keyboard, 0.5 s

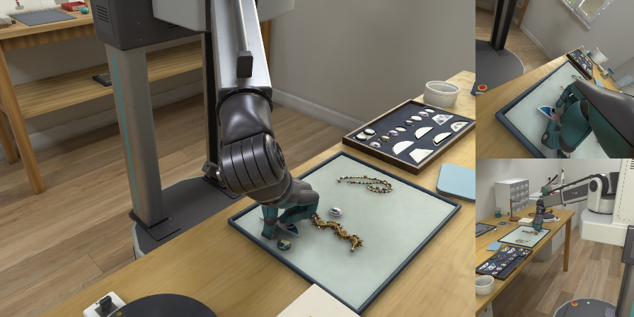R 80 482 545, 2 100 3, 61 -4 79, 12, tips 17 26 104, 17 70 106, 6 36 87, -9 31 78, -18 32 70. Base. Camera 1234, 0 53 85, 100 0 0

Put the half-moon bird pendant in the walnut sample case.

> a3 s2 x1 index 0 -1 0
